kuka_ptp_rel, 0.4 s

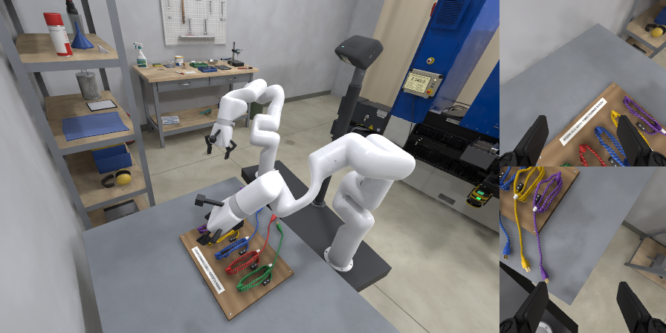R joints -125 54 140 148 -30 58 -8, 406 -264 219, 29 24 -93, 67 -74 2, 89. L joints 7 -4 5 125 35 24 -47, 616 188 244, 55 -35 -75, -54 -84 0, 89. Camera 770 698 858, -41 -72 -56, -89 45 8

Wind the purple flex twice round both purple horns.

END
